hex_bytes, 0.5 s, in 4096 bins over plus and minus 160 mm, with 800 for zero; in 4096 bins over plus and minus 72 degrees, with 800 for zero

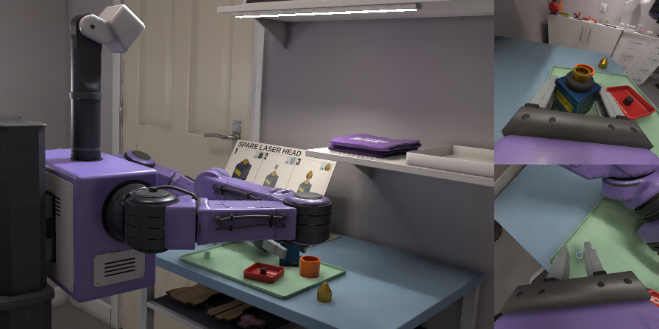R -85 440 1440, -8 81 58, 99 0 13, 30. L 139 453 1416, 67 20 -72, -73 0 -68, 70. Base. Camera 499, 1 16 99, 100 -5 0

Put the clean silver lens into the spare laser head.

7248179187EE807804AE38008008008008008005B9800800800
